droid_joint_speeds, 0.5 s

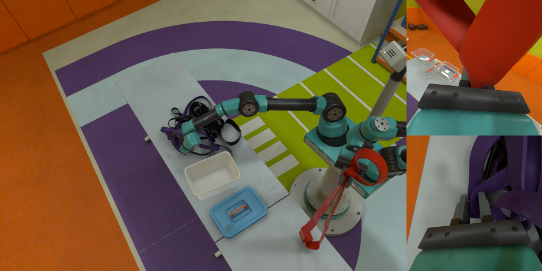R joints 29 64 43 134 -43 53, 782 -631 29, 25 -43 -87, -86 -51 0, 21. L joints -33 4 83 84 -59 72, 561 226 761, 90 44 -4, 44 -90 0, 11. Camera 1119 397 1805, -24 -49 -84, -82 57 -10

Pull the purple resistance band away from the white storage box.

[0.00, 0.00, 0.00, -0.01, 0.01, 0.00, 0.91, 0.00, 0.00, 0.00, 0.00, 0.00, 0.00, 0.93]
